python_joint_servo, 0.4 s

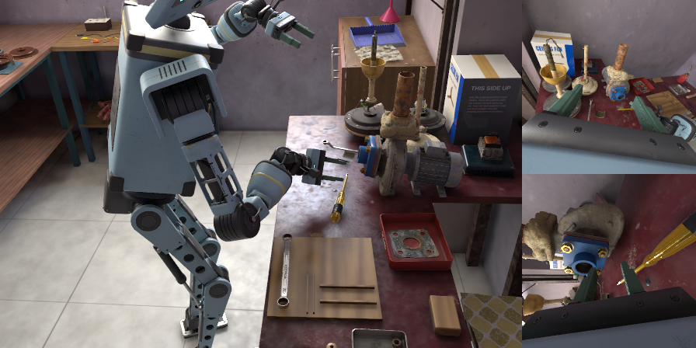R joints 29 27 -50 110 -36 -60 -48, 504 -146 844, 93 -3 -36, -33 -46 -83, 42. L joints 65 55 -28 130 -109 57 14, 491 167 1180, 64 -67 -39, -72 -69 0, 90. Torso joints 472. Base. Camera -49 -1456 1773, 18 82 -55, 97 -25 -6
right.servo_j([0.503, 0.468, -0.878, 1.927, -0.631, -1.054, -0.834])
right.gripper.move(0.042)
left.servo_j([1.135, 0.957, -0.491, 2.261, -1.911, 1.003, 0.249])
left.gripper.move(0.090)
torso.move(0.472)
base.move(0.000, 0.000, 0.000)

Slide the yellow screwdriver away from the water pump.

right.servo_j([0.456, 0.732, -0.785, 2.072, -0.287, -0.854, -0.765])
left.servo_j([1.136, 0.957, -0.492, 2.261, -1.912, 1.004, 0.250])
